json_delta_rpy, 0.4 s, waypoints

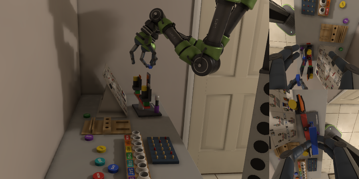R 574 9 307, -5 -5 -100, -70 -71 7, 11, tips 0 -14 144, 12 14 146, -12 14 146. L 483 222 367, 0 0 -100, 77 64 0, 79, tips 0 49 146, 12 -47 147, -12 -47 147. Base. Camera -202 1267 578, 55 -79 -28, -81 -58 2

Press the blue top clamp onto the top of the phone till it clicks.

{"right": {"position": {"x": -1.2, "y": 0.9, "z": -22.9}, "rotation": {"roll": 0.0, "pitch": -0.2, "yaw": 0.0}, "grip": 0.00, "thumb": {"thumb_x": 0.0, "thumb_y": 30.9, "thumb_z": -17.8}, "index": {"index_x": 0.0, "index_y": -30.7, "index_z": -17.7}, "middle": {"middle_x": 0.0, "middle_y": -29.6, "middle_z": -16.7}}, "left": {"position": {"x": -0.3, "y": 0.2, "z": 0.2}, "rotation": {"roll": 0.0, "pitch": -0.1, "yaw": 0.0}, "thumb": {"thumb_x": 0.0, "thumb_y": 0.0, "thumb_z": 0.1}, "index": {"index_x": 0.0, "index_y": -0.7, "index_z": 0.0}, "middle": {"middle_x": 0.0, "middle_y": -0.7, "middle_z": 0.0}}, "base": {"forward": -0.1, "left": 0.2, "turn_left": 0.0}}
